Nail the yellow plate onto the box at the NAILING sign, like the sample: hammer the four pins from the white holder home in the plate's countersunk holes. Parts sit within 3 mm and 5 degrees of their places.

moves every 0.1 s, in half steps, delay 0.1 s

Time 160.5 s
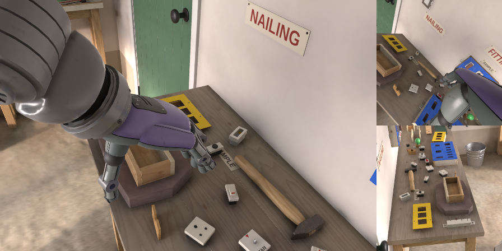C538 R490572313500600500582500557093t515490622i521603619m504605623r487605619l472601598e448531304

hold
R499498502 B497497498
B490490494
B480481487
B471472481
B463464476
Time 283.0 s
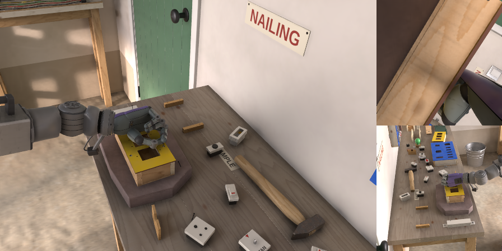C538 R490626388583519447553503585000t517543603i520552602m505541612r492529569l482528565e416605375

R502514497m500503503
Rm500505504
R501500498m499507506
R500494500m499508506
R500494500m498508506
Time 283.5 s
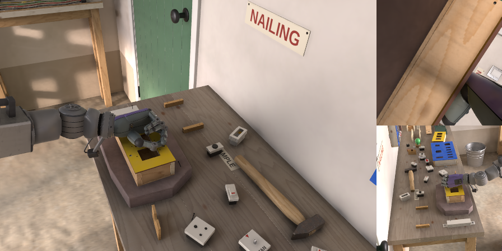C538 R490627388583520447553503585000t518543603i520552603m505542612r492529569l482528565e416606374

hold
Rm501494495
hold
Rm502493495
Rm501492493
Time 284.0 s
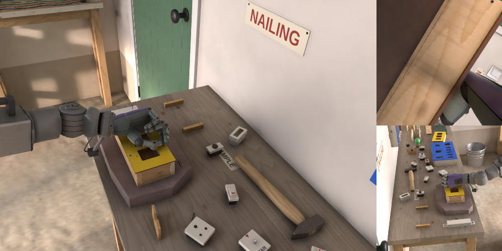C538 R490626388583520447553503585000t518543603i520552602m504546615r492529569l482528565e416605375

Rm501492493
R499492497
R499480497m500497498
R499466497m499503503
R499472497m500508507
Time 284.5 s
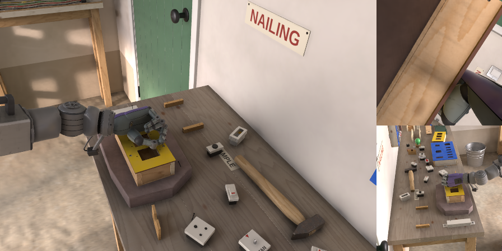C538 R490625388583520447553503585000t518542603i520551602m505537608r492529569l482528565e416604374

Rm500511508
Rm500506504
Rm500502501
Rm500499499
Rm500498498
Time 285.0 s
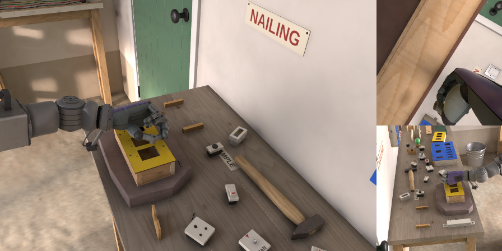C538 R490622388583520447553503585000t517543603i520552602m505544614r492529569l482528565e416601374

hold
hold
hold
hold
hold
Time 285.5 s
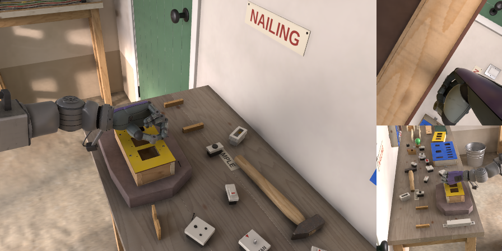C538 R490622388583520447553503585000t517542603i520551602m505543612r492529569l482528565e416601374

hold
hold
hold
R499488497
R498476499502500501500
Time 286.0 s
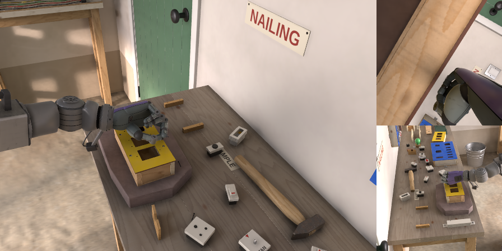C538 R490622388583520447553503585000t517542604i520552602m505543612r492529569l482528565e416601374

R499462502504502505500
R499460504509504508500
R498466511516506515500
R496476517523508523500
R497484519527508528500
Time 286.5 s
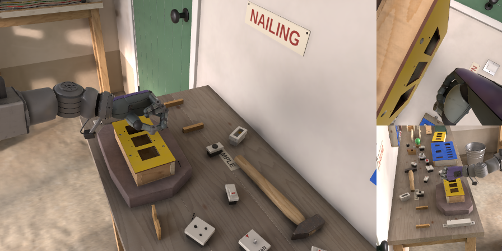C538 R490615389580528447555501583000t517542604i520552602m505543612r492529569l482528565e417593375

R498488521529510529500
R498490521527510528500
R498490521527510528500
R497490519527510528500
R498492518526510529500
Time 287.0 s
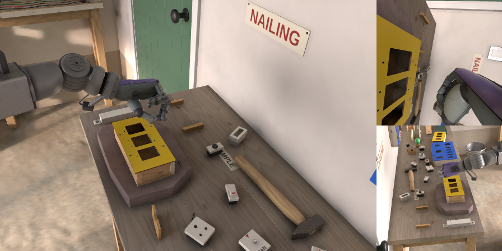C538 R488613395566557451562496578000t517542603i520551602m505543612r492529569l482528565e421581380

R498492518528510530500
R499492516529508529500
R499492516527510528500
R498490518527510528500
R500492519527510528500
